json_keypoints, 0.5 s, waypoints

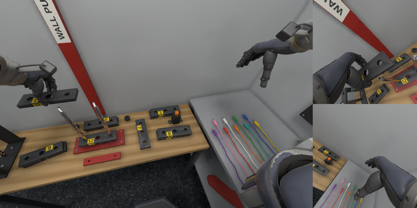R 418 -419 1147, 0 0 -100, 100 0 0, 96, tips 15 -12 123, 21 106 124, 4 106 125, -13 107 122, -28 104 102. L 521 280 1088, 2 15 -99, -100 1 -2, 49, tips 13 -14 125, 23 -78 126, 6 -78 126, -10 -43 56, -22 -42 51. Base. Head -12 48. Camera 111 -17 1416, 66 -15 -74, -22 -98 0
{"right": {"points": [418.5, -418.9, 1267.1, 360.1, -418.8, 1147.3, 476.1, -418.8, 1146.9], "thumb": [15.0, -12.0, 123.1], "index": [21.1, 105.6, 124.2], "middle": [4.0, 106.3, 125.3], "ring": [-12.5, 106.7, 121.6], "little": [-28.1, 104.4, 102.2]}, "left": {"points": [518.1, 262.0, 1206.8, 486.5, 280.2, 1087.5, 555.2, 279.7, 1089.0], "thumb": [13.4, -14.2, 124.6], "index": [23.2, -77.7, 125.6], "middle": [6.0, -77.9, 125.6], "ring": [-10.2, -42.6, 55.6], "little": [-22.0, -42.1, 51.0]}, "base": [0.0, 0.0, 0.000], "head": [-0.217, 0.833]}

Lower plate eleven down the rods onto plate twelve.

{"right": {"points": [418.2, -419.8, 1267.0, 359.9, -419.6, 1147.2, 475.9, -419.6, 1146.8], "thumb": [14.9, -12.0, 123.1]}, "left": {"points": [488.5, 180.2, 1197.5, 463.8, 198.0, 1078.3, 518.0, 198.1, 1079.5], "thumb": [16.8, -54.0, 112.6], "index": [21.5, -57.6, 121.4], "middle": [5.5, -57.7, 119.3], "ring": [-10.3, -42.8, 55.2], "little": [-21.6, -42.1, 51.1]}, "base": [0.1, -0.1, 0.000]}
